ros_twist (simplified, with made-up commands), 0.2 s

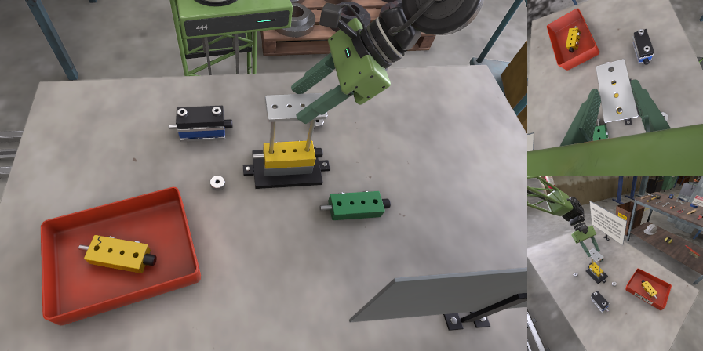R 811 48 191, -8 -67 -74, -99 12 0, 51. Base. Camera 1205 -108 638, -52 13 -85, 21 98 3

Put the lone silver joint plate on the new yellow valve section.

twist: {linear: {x: 0.000, y: -0.002, z: -0.022}, angular: {x: 0.00, y: 0.00, z: 0.00}}
gripper: {position: 0.041}
cmd_vel: {linear: {x: 0.000, y: 0.000}, angular: {z: 0.00}}
